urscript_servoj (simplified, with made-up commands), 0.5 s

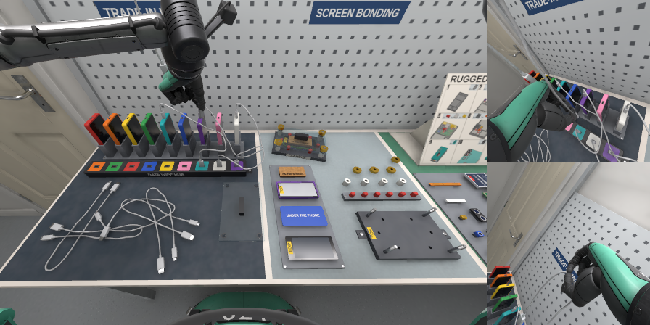R joints 121 13 -82 76 85 -44 28, 548 172 499, 36 40 -84, 56 63 54, 0, tips 18 38 106, 19 52 108, 6 45 64, -10 42 58, -22 41 52. L joints 110 38 -95 108 63 -98 124, 534 116 249, 23 -17 -96, -63 -78 -1, 0, tips 15 -38 125, 17 -50 125, 6 -44 67, -10 -41 60, -22 -41 54. Torso joints 285. Base. Head 0 43. Camera 118 0 489, 67 0 -74, 0 -100 0
right: servoj([2.1142, 0.2222, -1.4288, 1.3190, 1.4754, -0.7701, 0.4923])
right: rq_move(255)
right: set_thumb([0.018, 0.038, 0.106])
right: set_index([0.019, 0.052, 0.108])
right: set_middle([0.006, 0.045, 0.064])
right: set_ring([-0.010, 0.042, 0.058])
right: set_little([-0.022, 0.041, 0.052])
left: servoj([1.9214, 0.6590, -1.6506, 1.8899, 1.1004, -1.7027, 2.1594])
left: rq_move(255)
left: set_thumb([0.015, -0.038, 0.125])
left: set_index([0.017, -0.050, 0.125])
left: set_middle([0.006, -0.044, 0.067])
left: set_ring([-0.010, -0.041, 0.060])
left: set_little([-0.022, -0.041, 0.054])
set_torso([0.285])
set_base([0.000, 0.000, 0.0000])
set_head([-0.0007, 0.7559])

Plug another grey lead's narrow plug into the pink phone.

right: servoj([1.8995, 0.1925, -1.2806, 1.1787, 1.7656, -0.8319, -0.0908])
right: set_thumb([0.018, 0.043, 0.104])
right: set_index([0.019, 0.048, 0.105])
right: set_middle([0.006, 0.045, 0.065])
right: set_ring([-0.011, 0.042, 0.058])
right: set_little([-0.021, 0.040, 0.053])
left: servoj([1.8893, 0.4676, -1.6538, 1.6307, 1.1265, -1.8274, 2.3191])
left: set_thumb([0.015, -0.046, 0.123])
left: set_index([0.018, -0.044, 0.123])
left: set_little([-0.021, -0.040, 0.055])
set_base([0.000, 0.000, 0.0001])
